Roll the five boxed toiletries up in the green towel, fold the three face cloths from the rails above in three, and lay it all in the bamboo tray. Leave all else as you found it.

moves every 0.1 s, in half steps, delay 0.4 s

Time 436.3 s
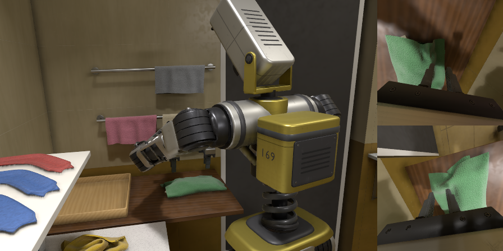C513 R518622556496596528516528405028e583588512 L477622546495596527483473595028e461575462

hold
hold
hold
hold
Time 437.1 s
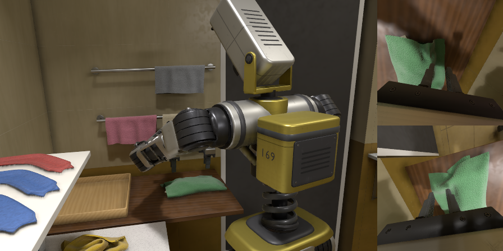C513 R517622556496596528516528405028e583588512 L477622546495596527483473595028e461575462

R500498500
Re499510502 Le494504501
Re497518505 Le493512503
Re496522507 Le493518503
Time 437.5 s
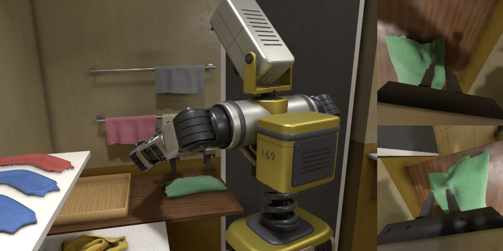C513 R517622556496596528516528405028e583588512 L477622546495596527483473595028e461575462

Re494522508 Le495520504
Re494524508 Le495522504
Re493526510 Le494524506
Re493524510 Le494524506
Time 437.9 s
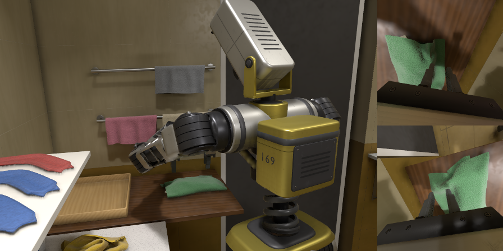C513 R518622556495596528516528405028e583590512 L477622546495596527483473595028e460576463

Re494522508 Le497522505
Re496518507 Le498518503
R500502500e497516505 Le498516503
Re498512503 L500502500
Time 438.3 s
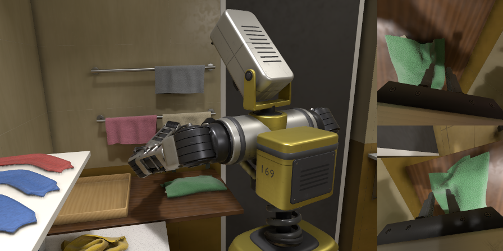C513 R518622556495596528516528405028e582595514 L477622546495596527483473595028e459581464

hold
hold
hold
hold
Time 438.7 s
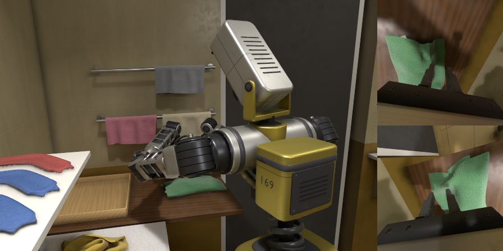C513 R518622556495596528516528405028e581600516 L477622546495596527483473595028e458586465

R500510507497500501500 L499508504497496501500
R500516517494500498500 L498516511494492498500
R500524524489500498500 L497524515488488497500
R498530528488500499500 L498528518485484494496
R500534529487500498500 L498532518482480495500
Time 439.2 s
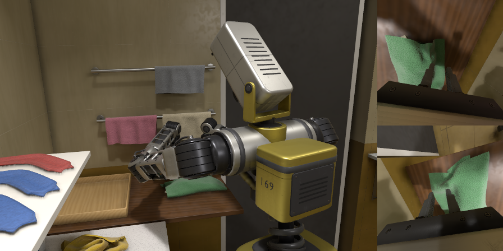C513 R517622556495596527516528405028e580600516 L477622546495596527483473595028e459585465

R500534524485500497497 L497534515482478495500
R499534516487498498500 L499534509485482494500
R499532512489500498500 L499532504488486497500
R500532507 L500532500494492498500
